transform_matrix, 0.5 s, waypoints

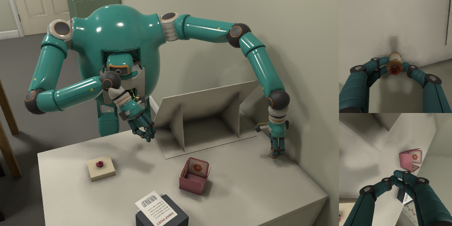R 515 52 141, 44 47 -77, 51 57 64, 0, tips 0 -4 143, 12 4 146, -12 4 146. L 562 548 38, 5 17 -98, -97 24 -1, 27, tips 0 22 145, 12 -22 146, -12 -21 146. Base. Camera 1301 -62 854, -77 19 -61, 22 98 2
right matrix: -0.740 0.512 0.435 0.515 0.672 0.570 0.472 0.052 -0.006 0.642 -0.767 0.141; gripper: 0.000; thumb: 0.000 -0.004 0.143; index: 0.012 0.004 0.146; middle: -0.012 0.004 0.146
left matrix: -0.234 -0.971 0.051 0.562 -0.956 0.240 0.167 0.548 -0.174 -0.009 -0.985 0.038; gripper: 0.027; thumb: 0.000 0.022 0.145; index: 0.012 -0.022 0.146; middle: -0.012 -0.021 0.146
base: 0.000 0.000 0.000

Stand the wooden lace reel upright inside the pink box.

right matrix: -0.740 0.513 0.435 0.516 0.673 0.572 0.469 0.052 -0.008 0.640 -0.769 0.141; thumb: 0.000 -0.003 0.145; index: 0.012 0.003 0.145
left matrix: -0.243 -0.969 0.055 0.562 -0.954 0.249 0.166 0.548 -0.174 -0.012 -0.985 0.044; gripper: 0.012; thumb: 0.000 0.015 0.143; index: 0.012 -0.015 0.145; middle: -0.012 -0.016 0.145
